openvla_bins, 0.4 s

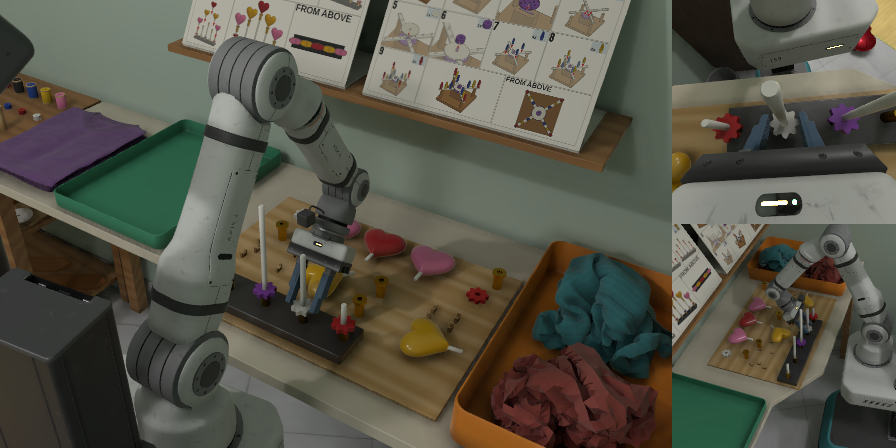R -58 139 1254, -34 94 1, -85 -31 43, 41. Base. Camera 1685, 2 -82 -57

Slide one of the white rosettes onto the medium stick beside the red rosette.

128 128 128 128 128 128 127 128 128 128
